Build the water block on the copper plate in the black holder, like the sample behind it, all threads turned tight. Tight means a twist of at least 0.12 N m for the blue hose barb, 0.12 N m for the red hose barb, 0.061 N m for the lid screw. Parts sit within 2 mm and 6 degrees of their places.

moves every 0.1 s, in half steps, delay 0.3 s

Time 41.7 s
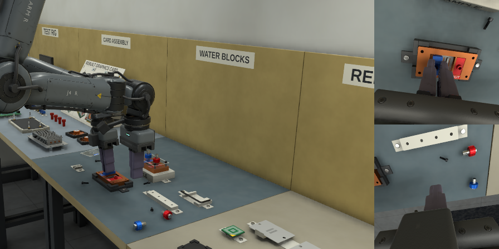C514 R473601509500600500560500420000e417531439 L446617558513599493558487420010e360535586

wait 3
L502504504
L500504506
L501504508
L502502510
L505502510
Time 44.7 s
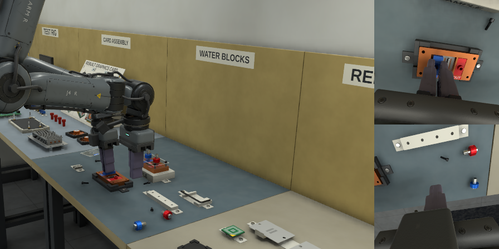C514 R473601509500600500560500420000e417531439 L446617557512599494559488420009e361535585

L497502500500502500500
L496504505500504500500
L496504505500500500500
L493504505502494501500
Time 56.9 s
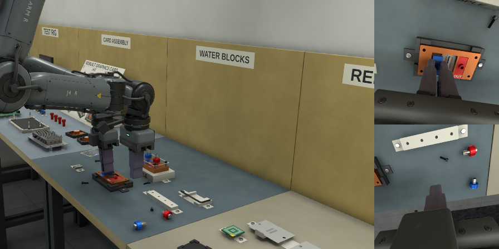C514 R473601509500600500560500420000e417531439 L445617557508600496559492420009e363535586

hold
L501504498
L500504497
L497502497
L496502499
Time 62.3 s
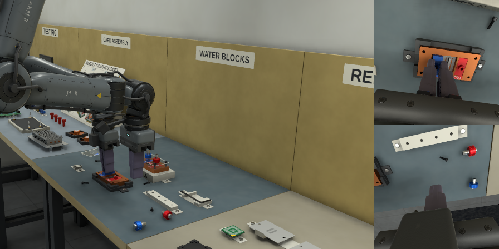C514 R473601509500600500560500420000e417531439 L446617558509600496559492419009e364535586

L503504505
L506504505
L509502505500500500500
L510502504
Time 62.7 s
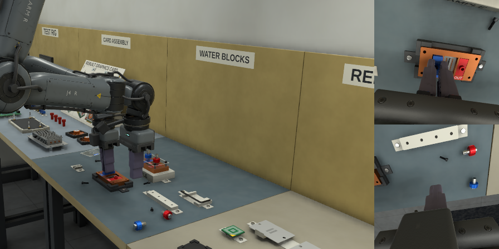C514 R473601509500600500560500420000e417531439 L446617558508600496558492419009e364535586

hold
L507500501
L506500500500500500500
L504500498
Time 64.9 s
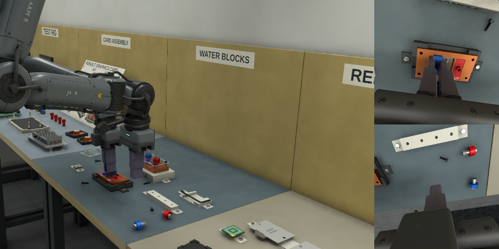C514 R473601508500600500560500420000e417531439 L446616558511599494559489420009e361534588

L498498499
hold
hold
L499500502
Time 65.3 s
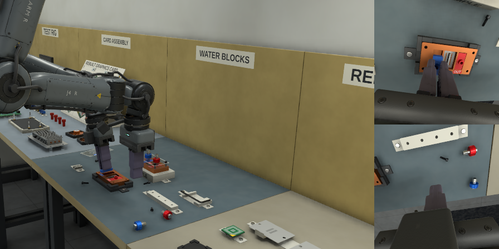C514 R473601509500600500560500420000e417531439 L444615558518598489558481421009e357533591

L503498503501504498500
L508498507501506498500
L508500507501506498500
L505504504
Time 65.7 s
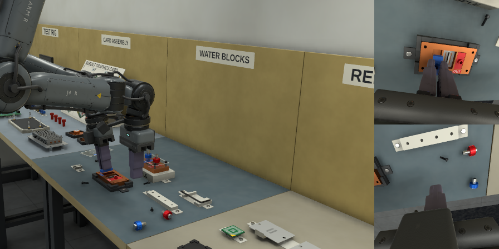C514 R473601509500600500560500420000e417531439 L444615558518598489557481420009e357533591

L502506501
L500508500
L500508500
L497506500503500503500
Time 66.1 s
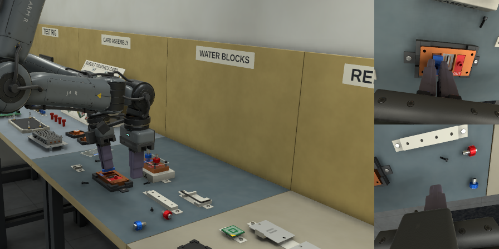C514 R473601509500600500560500420000e417531439 L445615559519598490554481418009e358532592

L497504500505500507500
L498502499508500515500
L500504500511500521500
L501508498511500523500
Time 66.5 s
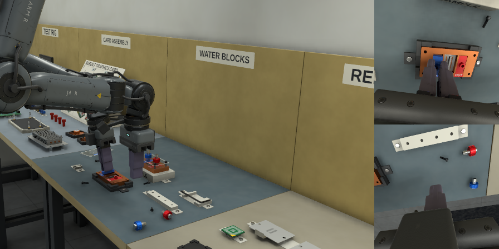C514 R473601509500600500560500420000e417531439 L445617559516598491555484418009e359533591

L500500500498500499500
hold
hold
hold
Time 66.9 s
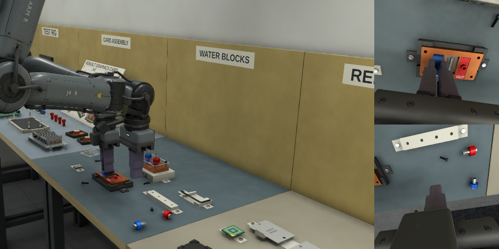C514 R474601508500600500560500420000e417531439 L446617558507600496556493417009e365534587

hold
hold
hold
L501500498
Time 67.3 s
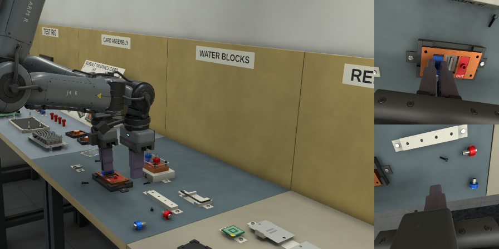C514 R473601509500600500560500420000e417531439 L445617559509599495556491417009e363534588

L501500498501502498500
hold
L501502498502502501500
L501502498503500508500
L501504498507500514500
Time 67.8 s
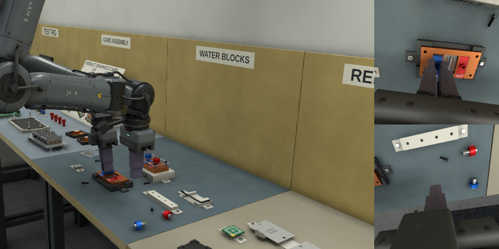C514 R473601509500600500560500420000e417531439 L445617558510599495555491417009e363534589

L501506498508500512500
L502506501506500508500
L500506500502500504500
L500508500
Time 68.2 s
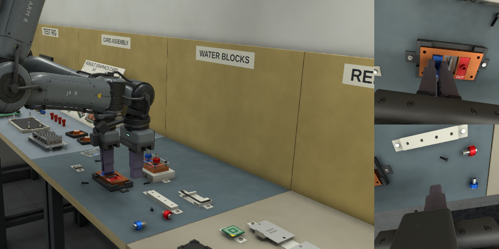C514 R473601509500600500560500420000e417531439 L446617558502600499555498416009e368535585

hold
hold
R503504518500500500518 L500500500500500500510
R504506538 L500498500500500500507
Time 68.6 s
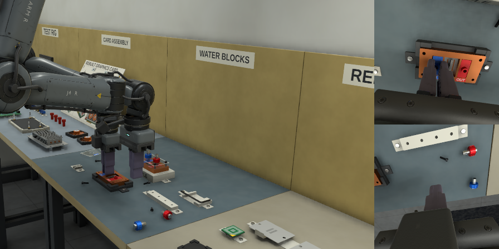C514 R473601509500600500560500420000e417531439 L446619558501600500555500416009e370535584

R507510559 L500488500
R507512570 L500476503
R506512572 L494464519500494500500
R505510563500502500500 L484458539500488500540
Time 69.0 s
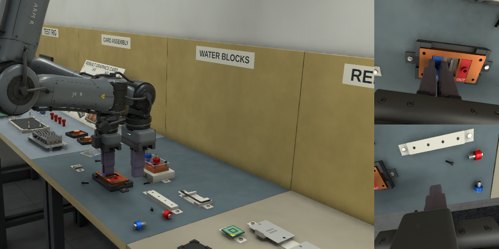C514 R474603516500600500560500420012e423533443 L446618558501600500555500416009e369535584

R503508545 L472470568500486500540e459504480
R503504530 L463488593500486500540
R500502516 L458498605500486500540
L461500607500484500537
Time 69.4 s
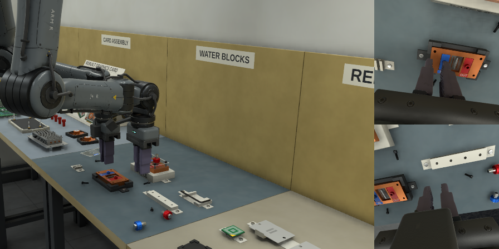C514 R475605529500600500559500419018e430536453 L442610567501600500561500421020e363536580

R500500500 L461500604500484500500
L460500603500486500500e479490524
L460500606502486501500e482490527
L461500602502486501500e485488532
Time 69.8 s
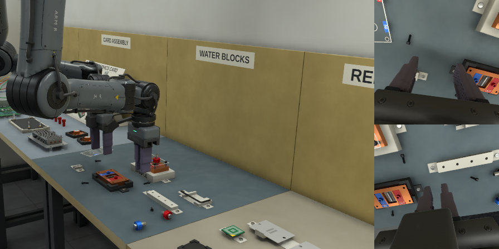C514 R475605531500600500559500419018e431537454 L434610590501600500570499428072e355534585

L467500589500488500500e488486532
L473500573500490500500
L482500548500492500500
L489500530
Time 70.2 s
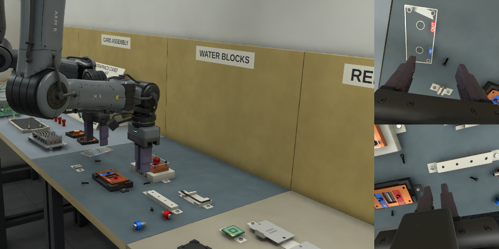C514 R475605532500600500559500419018e431537454 L425610611501600500576500435072e351532592

L497500513500498500500
hold
hold
hold
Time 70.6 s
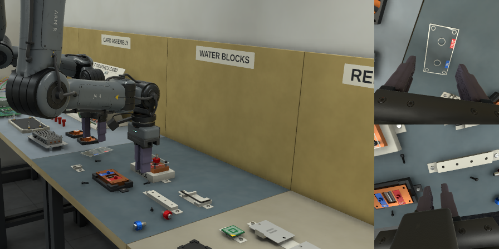C514 R475605532500600500559500419018e431537454 L422610619501600500579499439072e350530595

R501478511 L504524501
R505458528 L510548501
R510464562 L511552502
R509486590 L509542502
R507516594 L505534504
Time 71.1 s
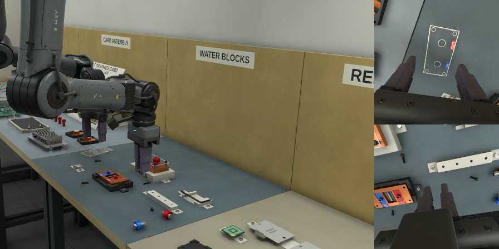C514 R475602533500600500559500419018e434537455 L423613619500600500579500439072e351530596

R506542575 L502528501500500500460
R503552540 L500516497500500500460
R502544513 L500506497500500500460
R500526500
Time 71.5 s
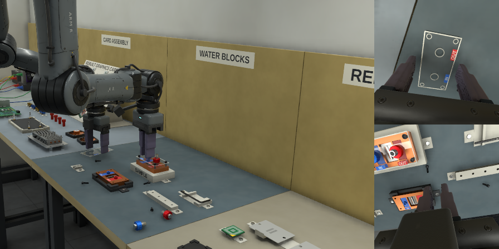C514 R477602551500600500559500419018e440537471 L425622620500600500579500439072e353530598

hold
L500498500500500500460
R500500500500502500500 L500498500500500500490
R500500500 L502500501500500500490
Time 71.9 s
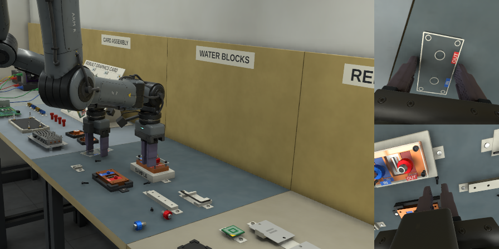C514 R477610554500600500559500419018e439537475 L424624619500600500579500439057e353530598

L502500501500500500490
hold
hold
hold
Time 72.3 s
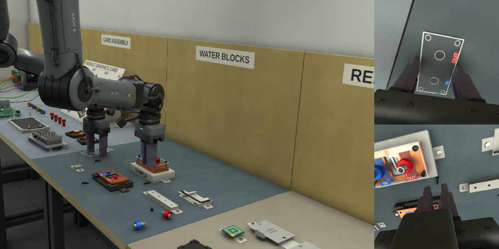C514 R477610554500600500558500419018e439537475 L425624619500600500579500439057e353530598

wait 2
R500476497 L500478500
R499454489 L500456497500502500500e492504488
R502448462 L502448494500514500500
R502458428 L506450481500530500500
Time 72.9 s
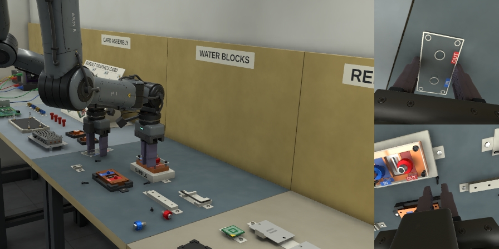C514 R477607554500600500558500419018e440537474 L425622619500600500579500439057e353530598

R501476405 L517462454502550501500
R500494394 L528478420500568503500e518504497
R501504389 L538490400499576502500e525506493
R501506389 L541494393500578500500e529506494
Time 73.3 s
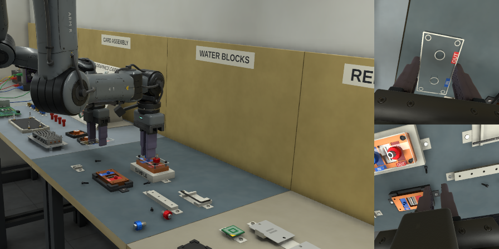C514 R477598541500600500558500419018e437538460 L426612614500600501563500423057e352530597

R500504394 L540498391500578500500e537506495
R499502395 L540498391500576500500e545506491
R501502408 L540498391499576502500e553506488
R501504426 L541496393499576502500e560504486
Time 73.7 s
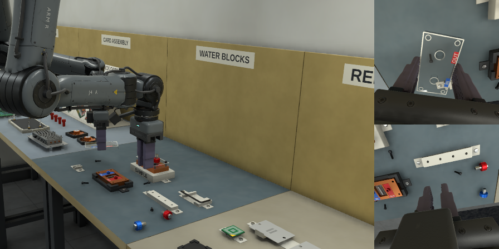C514 R478599517500600500558500419018e424534445 L435610592500600501509501400057e359531596

R501502450 L542496395498576499500e563504483
R499502467 L539498398498574499500e564502482
R500500484 L531506416500564500500e559496485
L523512438500552500500e550492491
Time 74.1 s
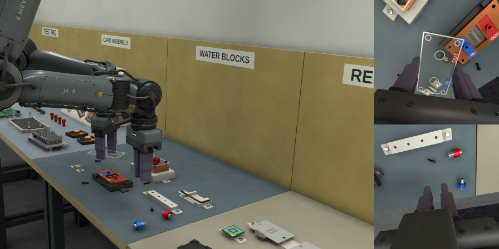C514 R478600500500600500558500419018e411530441 L444610568500600500452500412057e372532593

L512516468500534500500e531494501
L505518488500518500500e514496505
L500518497497508500500
L500516500
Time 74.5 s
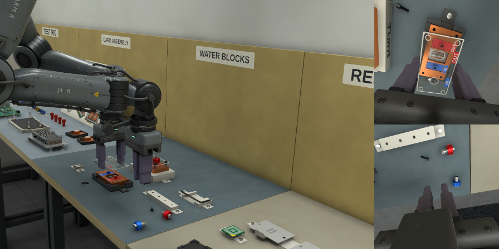C514 R478600498500600500558500419018e410529441 L449612554500600501422501438057e383531591

L500508503500500500500
hold
L500500500
hold
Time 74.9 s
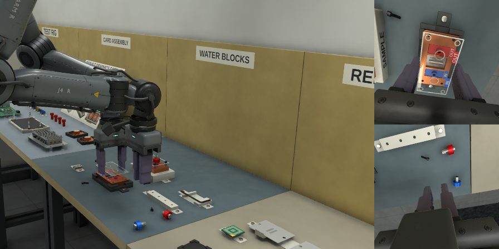C514 R478600498500600500558500419018e410529441 L449615554500600500420500440057e383530592

hold
L500500500
L500502500
L500506500
L500508500
L500508500
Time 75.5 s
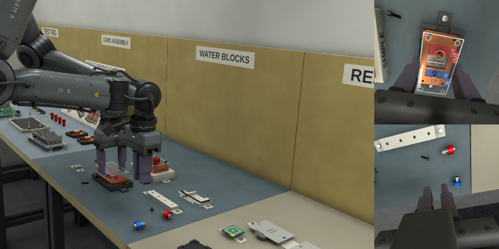C514 R478600498500600500558500419018e410529441 L449615553500600500420500440057e383530592

L500508500
L500508500
L500506500
hold
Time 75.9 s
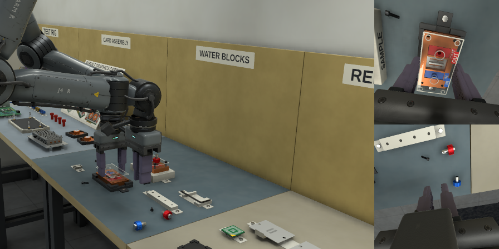C514 R478600498500600500558500419018e410529441 L449617553500600500420500440057e384530592

hold
L499502502
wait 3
L500502500500500500511
hold
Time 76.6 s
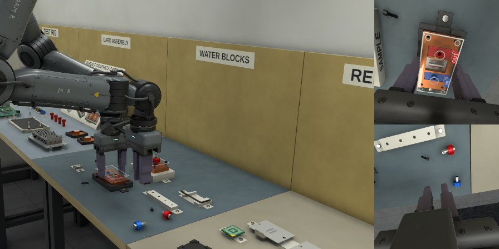C514 R478600498500600500558500419018e410529441 L449618554500600500420500440057e384530592

hold
hold
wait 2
L502492501
L502480501
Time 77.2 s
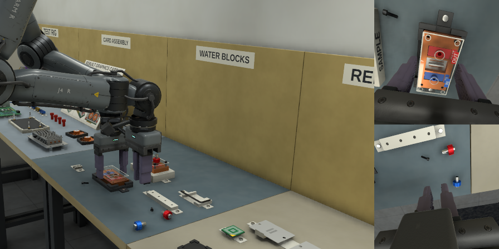C514 R478600498500600500558500419018e410529441 L449618554500600500420500440068e384530592

R501500511 L493466505500490500500
R499500531 L484452512500472500500
R499498555 L465454533500456500500e444516485
R499498577 L444466557500446500500e420514491
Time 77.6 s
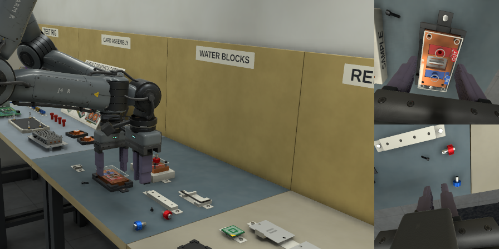C514 R478600499500600500558500419018e411529441 L449614554500600500422500438068e383531592

R500498594 L424476574502442501500e408506504
R500498603 L419482580502440501500e407498512
R500496606 L419486580500440500500
R498496605 L419486580500442500500e416476544
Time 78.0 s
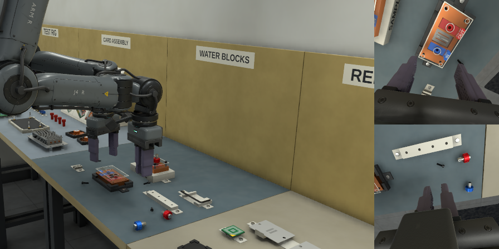C514 R478599515500600500558500419018e424534444 L437606565500600500450500413068e367533591

R498498605 L420486579502444501500e425456570
R500500606 L423486579502444501500e429440584
R500514594 L429488568500448500500e434436578
R499538571 L440490556499458502500e444446555
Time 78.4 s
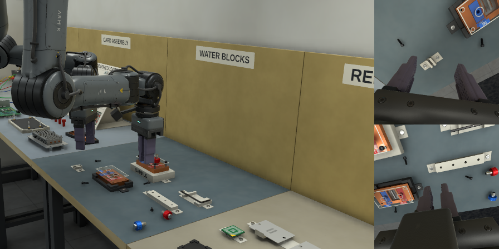C514 R478599538500600499558500419018e436537458 L420602582500600500492500400068e348527600

R498550541 L456492538497470500500e458464527
R500544516 L473494524500480500500
R500530503 L487498512500490500500
L496500505500496500500
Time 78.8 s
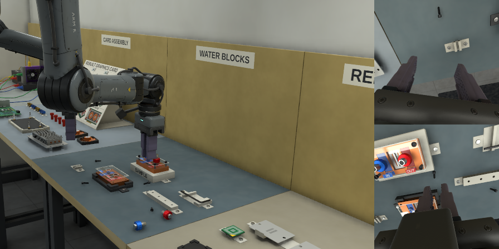C514 R477606554500600499558500419018e440537473 L407600595500600500525500403068e335516612

hold
hold
hold
R494522495500508500500 L506498490500476500460
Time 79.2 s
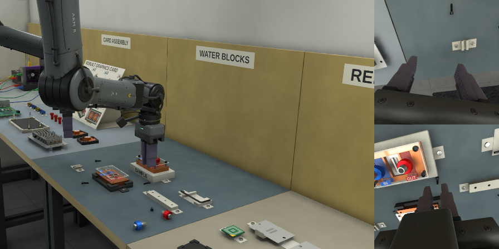C514 R477609554500600500558500419018e439537475 L405600597500600500530500405068e333515613

R485546490500516500500 L513496482500450500460e515508498
R479556487500518500500 L519496472500426500460e531502514
R482552490500518500500 L524494470500410500500e541496526
R490542494 L525494469500408500500e547494528
R495530496500504500482 L522496472500416500460e546494527
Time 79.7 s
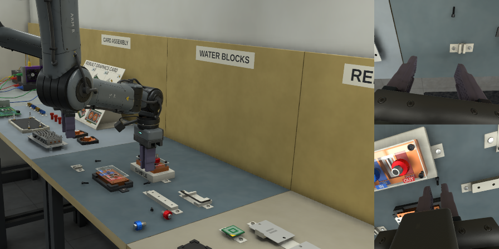C514 R475616553500600500552500414018e437537475 L407599594500600500553500415068e337516613

R500516500 L517496478500436500473e537496519
L510496485497456500500e525496514
L505498491497478500500e512498508
L501500498500494500500
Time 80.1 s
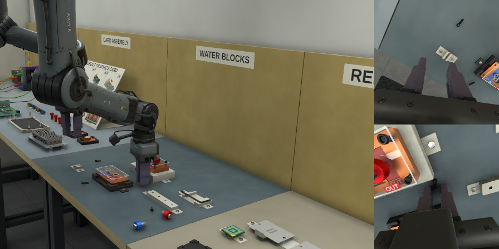C514 R473624552500600500546500411018e435537477 L412598588500600501593500464028e346515619

hold
hold
hold
hold
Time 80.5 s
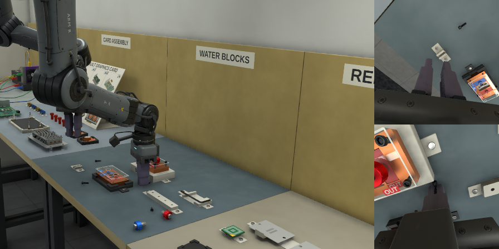C514 R473624552500600500546500411003e435537477 L413598586500600500597500477018e348514620

hold
Re511500488
Re519502482
Re520502483
R500492500503498500500 L502500494498492499500
R500474500504492501500 L509496484495474493500
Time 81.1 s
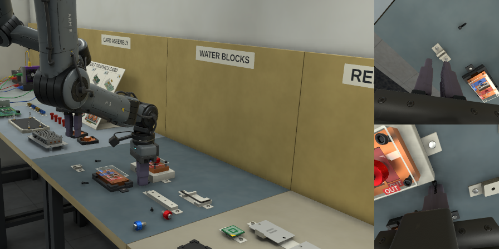C514 R473624552500600500546500411003e438537476 L413598586500600500597500477018e348514619

R500456500509478502500 L515494471489456488500
R500446500517458502500 L523492462485438484500
R498440499526444501500 L528492453480426483500
R498438496528436501500 L529490449476422485500
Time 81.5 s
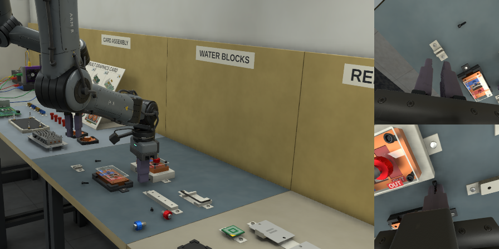C514 R473619552499600503553503415003e437538471 L414597583505600496600495496018e345515618

R494440498531432495500e448494486 L529490449472422486500
R484448497532432491500e451492489 L529490451468424488500
R473462492533434489500e450490490 L531490450464426490500
R460474491536436486500e456492483 L529490449463426491500
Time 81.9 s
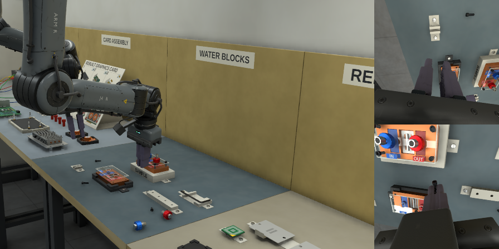C514 R473605552494597523585517451003e427537466 L421595572521597487584489553018e336516612

R450486490537436482500e473494461 L528490450460426494500
R441496485535438478500e490492433 L529490449456428496500
R435502483537440476500e500488415 L531490450453432496500
R432504483539442473500e501484411 L529492451450434499500
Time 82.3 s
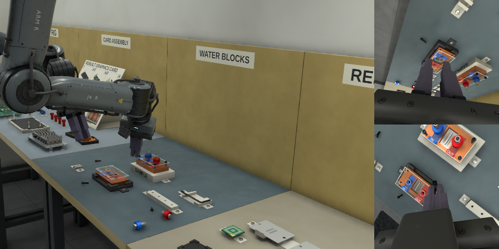C514 R465599550488589543599512502003e418535460 L427593561537590477541506591018e328519602

R434506484539446471500e499482419 L528498456449438500500
R442506487534454471500 L529508464451442502500
R455504490527466476500 L525516474458454503500
R471502493520478483500 L520516483472470502500
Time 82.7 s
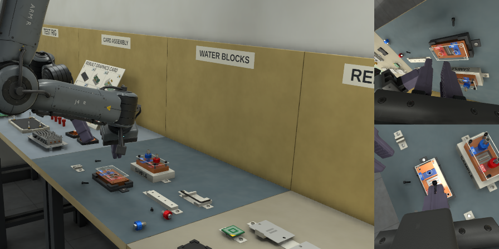C514 R450600546482577561589486544003e418532442 L434592550552579468494541591018e323522589

R483500495512488489500 L516516490484486500500
R493500499504494495500 L514516493494496500500
L511512494500500500482
L505506497500500500500
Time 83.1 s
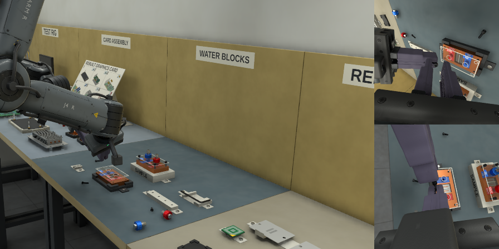C514 R443600544480570569576466556002e418529434 L439595546560572464472560575018e323525581

hold
hold
R500500500
hold
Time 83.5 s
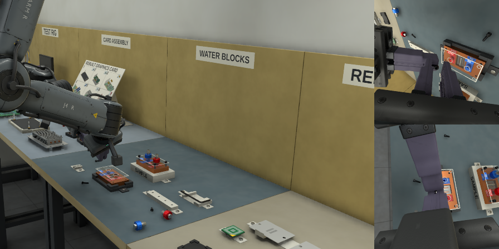C514 R443600544480570569575466557002e419530434 L440597545560572464471561574018e325526580

hold
hold
hold
hold
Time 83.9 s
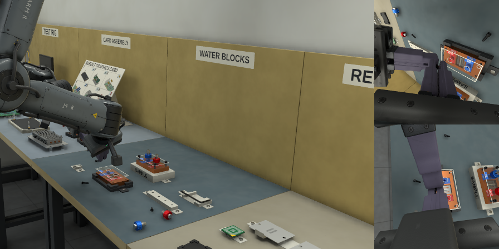C514 R443600544480570568575466557003e419530434 L440597545560572464472561574006e325526580

R500500500500500500515
hold
hold
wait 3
R502492491499502502500
